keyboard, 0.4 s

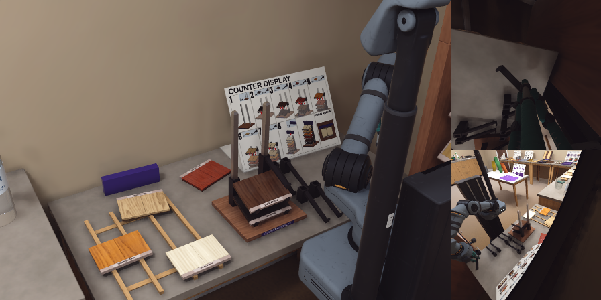R 531 932 1466, -1 99 -14, 100 0 -10, 22. Base. Camera 1037, 0 53 85, 100 0 0

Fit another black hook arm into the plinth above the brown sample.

> a42 r51 s21 e24 x8
